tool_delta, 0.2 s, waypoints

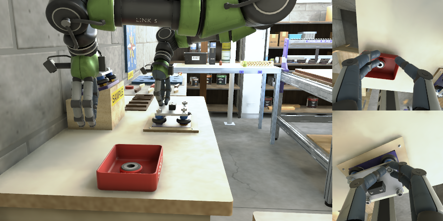R -16 223 1042, 2 100 0, 36 -1 93, 6, tips 0 -11 144, 12 12 145, -12 12 146. L -170 165 612, 0 100 0, 0 0 100, 32, tips 0 25 145, 12 -25 146, -12 -25 147. Base. Camera 291, 0 24 97, 100 0 0

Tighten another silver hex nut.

R502500499501502567494t500514494i500491496m500491497 L500500500500500500500t500500500i500500500m500499500 B500500500
